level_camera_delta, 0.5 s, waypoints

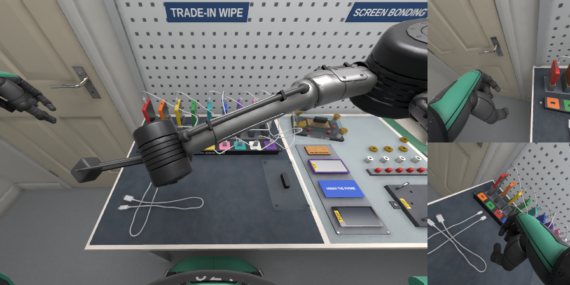R -103 342 213, -1 100 0, -26 0 97, 8, tips 17 30 106, 18 63 108, 6 43 74, -10 40 66, -21 39 60. L -408 236 315, 23 96 16, 57 0 -82, 26, tips 15 -18 124, 15 -75 126, 6 -43 74, -10 -40 66, -21 -39 60. Base. Head 0 43. Camera 491, 0 74 67, 100 0 0

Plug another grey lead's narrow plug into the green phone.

R502615483500498501501t500500500m499500500r500500500l500500500 L500500500500500500501t500500500i499499500m500500500l500500500 B500500500
